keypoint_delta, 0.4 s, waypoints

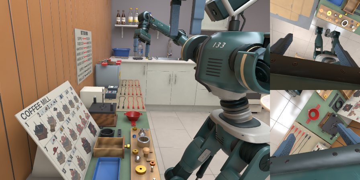R 40 72 1097, -6 95 -30, -58 -28 -77, 110. L 112 -25 451, 0 100 0, -16 0 99, 110. Base. Camera 1224, 1 26 96, 100 -3 0

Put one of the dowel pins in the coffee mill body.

R481549462546481423478486499 L500500500
